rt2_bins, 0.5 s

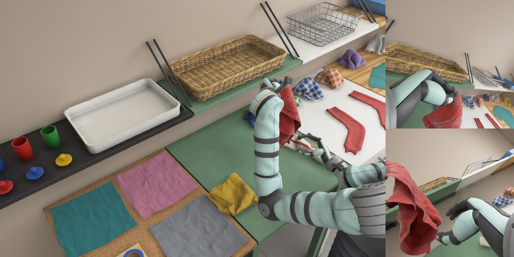R 458 -29 168, 77 64 0, 59 -71 38, 40, tips 13 13 104, 18 66 106, 4 66 105. L 520 53 429, 0 -94 -34, -100 0 0, 0, tips 12 -35 104, 19 -40 105, 4 -37 103. Base. Camera -69 796 1028, 64 -42 -65, -58 -81 -4

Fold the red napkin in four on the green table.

0 128 128 127 128 127 126 154 128 132 128 128 124 128 128 124 128 128 128 128 128 128 128 255 128 128 128 128 128 128 128 128 128 128 128 128
